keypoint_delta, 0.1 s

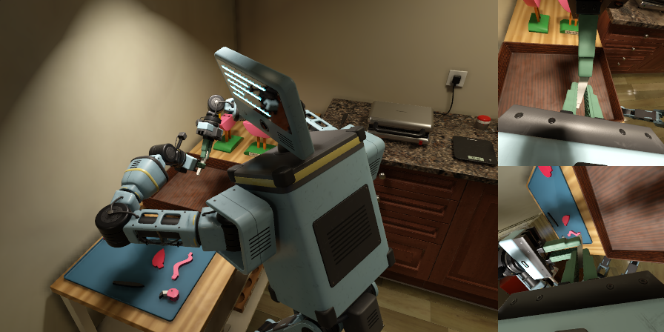R -200 734 1159, -23 76 -61, 48 64 61, 9. L -218 760 1131, 48 64 60, 78 0 -62, 14. Base. Camera 1010, -2 56 83, 100 3 0

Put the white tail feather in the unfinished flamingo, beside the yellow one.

R500500500504506506496494495 L500500500514500488486500511 B500500500
